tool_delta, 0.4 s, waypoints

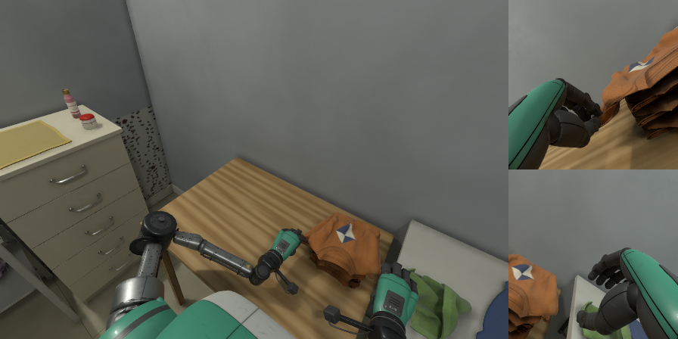R 335 589 295, 35 74 57, 42 -67 61, 48, tips 15 15 125, 21 78 125, 4 78 125, -12 79 122, -27 81 109. L 186 756 524, 50 66 56, -42 75 -51, 0, tips 16 -51 120, 24 -58 126, 5 -54 125, -12 -49 122, -28 -52 109. Base. Camera 812, 2 63 78, 100 -3 0

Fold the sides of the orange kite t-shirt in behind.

R500500501500500500501t500500500i500501500m500500500r500500500l500499500 L493481484t504478487i495523490m500508496r500500500l500499500 B500500500
